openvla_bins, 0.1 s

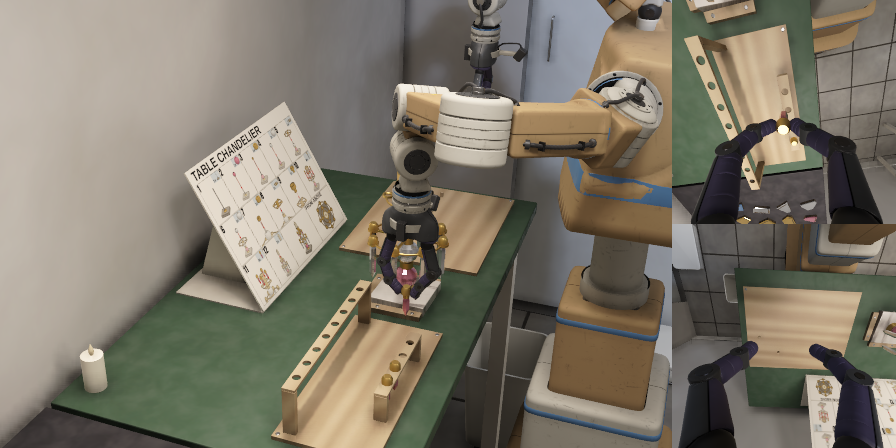R 308 -248 1962, 0 89 46, -36 43 -83, 60, tips 0 -39 146, 0 38 147. L 115 103 1484, -1 89 46, 87 23 -44, 13, tips 0 14 146, 0 -15 146. Base. Camera 934, 0 -89 -45

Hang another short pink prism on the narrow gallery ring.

128 128 128 128 128 128 123 128 128 128 128 128 128 132 113 136 128 148 137 0 128 127 127 128 129 128 128 128 128
